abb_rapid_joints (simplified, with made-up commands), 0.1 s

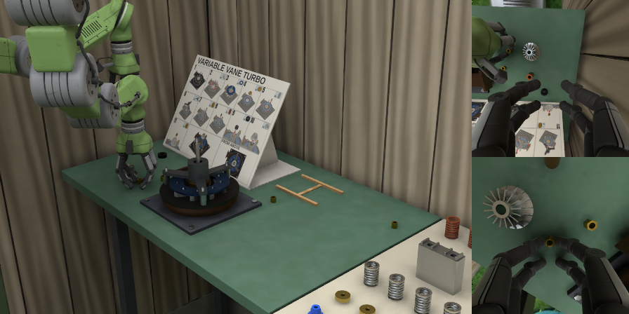R joints -46 11 32 41 149 101 -118, 408 147 16, 0 0 -100, 68 -73 0, 14, tips 19 -16 147, 18 14 147, -18 15 147, -18 -15 147. L joints 14 -20 81 46 130 134 27, 480 297 185, 0 0 -100, -2 100 0, 29, tips 19 23 147, 18 -22 147, -18 -23 146, -18 23 147. Torso joints 833. Base. Camera -370 -1286 773, 56 72 -40, 78 -62 -3
T_ROB_R: MoveAbsJ [-46.5,11.0,32.2,40.8,148.9,100.8,-117.9], v10, fine, tool0;
T_ROB_R: g_MoveTo 14.0;
T_ROB_R: Set_thumb [18.7,-15.6,146.9];
T_ROB_R: Set_index [18.4,14.4,146.9];
T_ROB_R: Set_middle [-18.4,15.2,146.6];
T_ROB_R: Set_ring [-18.4,-14.8,146.6];
T_ROB_L: MoveAbsJ [13.9,-20.3,80.6,45.5,130.4,133.9,27.4], v10, fine, tool0;
T_ROB_L: g_MoveTo 29.3;
T_ROB_L: Set_thumb [18.8,22.8,146.7];
T_ROB_L: Set_index [18.4,-22.5,146.9];
T_ROB_L: Set_middle [-18.4,-22.7,146.4];
T_ROB_L: Set_ring [-18.4,22.6,146.5];
Set_torso [833.1];
Set_base [0.0,0.0,0.0];

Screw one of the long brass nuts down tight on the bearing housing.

T_ROB_R: g_MoveTo 0.0;
T_ROB_R: Set_thumb [18.7,-10.0,145.8];
T_ROB_R: Set_index [18.4,8.3,145.4];
T_ROB_R: Set_middle [-18.4,9.7,145.6];
T_ROB_R: Set_ring [-18.4,-9.3,145.5];
T_ROB_L: g_MoveTo 28.8;
T_ROB_L: Set_index [18.4,-22.6,146.9];
T_ROB_L: Set_middle [-18.4,-22.8,146.3];
T_ROB_L: Set_ring [-18.4,22.7,146.5];
